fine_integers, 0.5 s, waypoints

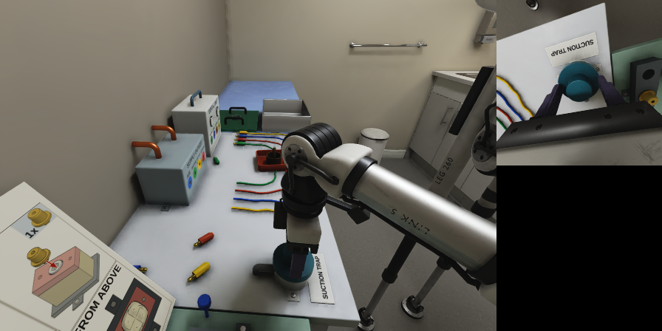R 654 -19 69, 0 0 -100, 36 93 0, 68. Camera 805 233 438, -20 -83 -52, -97 24 -1
65406,-1883,6892,5667,30869,-3,6776

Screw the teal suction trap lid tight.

63591,-1816,13246,5728,30856,-7,6776
